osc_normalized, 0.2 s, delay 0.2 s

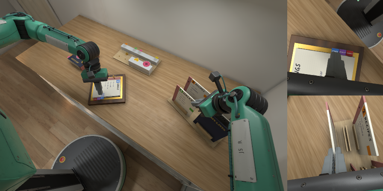R 662 -308 146, 8 51 -86, 99 -15 0, 3. L 427 80 71, -27 -31 -91, -75 66 0, 0. Base. Camera 344 -337 659, 33 36 -87, 70 -71 -3

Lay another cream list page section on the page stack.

[0.000, 0.000, 0.000, 0.000, 0.000, 0.000, 1.00, -0.003, 0.003, -0.052, 0.000, 0.000, 0.000, 1.00, 0.000, 0.000, 0.000]
